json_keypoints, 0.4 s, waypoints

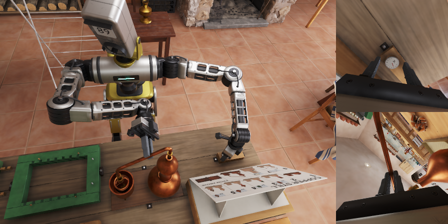R 512 66 369, 100 1 6, 5 56 -83, 11. L 429 481 60, 0 0 -100, -69 73 0, 62. Base. Camera 770 45 988, -56 15 -81, 15 99 8
{"right": {"points": [392.6, 64.7, 361.6, 511.6, 57.6, 382.0, 513.0, 74.8, 356.5]}, "left": {"points": [429.5, 481.3, 179.5, 401.2, 511.2, 59.5, 457.7, 451.2, 59.5]}, "base": [0.0, 0.0, 0.000]}

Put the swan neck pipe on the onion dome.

{"right": {"points": [392.6, 64.3, 361.2, 511.9, 60.3, 376.7, 512.8, 71.6, 360.2]}, "left": {"points": [429.5, 481.3, 171.9, 401.5, 511.2, 51.8, 458.0, 451.2, 52.0]}, "base": [-0.1, 0.0, 0.000]}
